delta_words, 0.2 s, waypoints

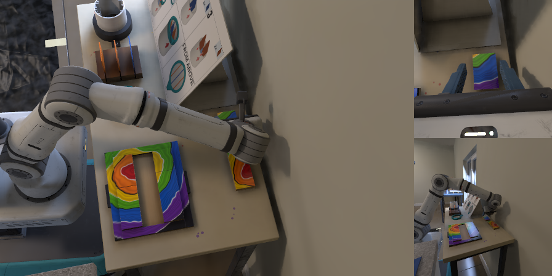R 103 1084 570, -12 74 66, 98 -1 18, 56. Camera 1138, 4 90 43, 100 -4 0

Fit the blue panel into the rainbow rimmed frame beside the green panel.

R right 1 down 18 away 5 tipaway 0
